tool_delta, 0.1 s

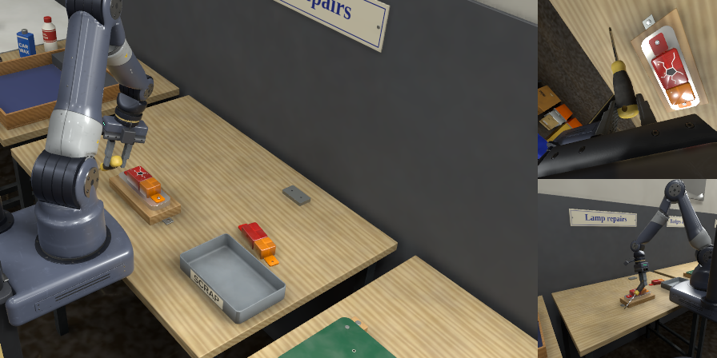R -334 991 1448, -26 95 -18, 86 32 41, 33. Base. Camera 1136, 4 57 82, 100 -8 0

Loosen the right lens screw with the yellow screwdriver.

R441513474501472522467 B500500500
